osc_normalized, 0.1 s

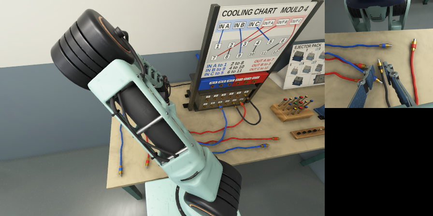R 312 36 69, -40 -11 -91, -27 96 0, 30. Base. Head -9 50. Camera -5 123 690, 63 -10 -77, -16 -99 0

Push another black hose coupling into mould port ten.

[-0.003, -0.001, 0.001, 0.000, 0.000, 0.000, 0.56, 0.000, 0.000, 0.000, 0.000, 0.000]
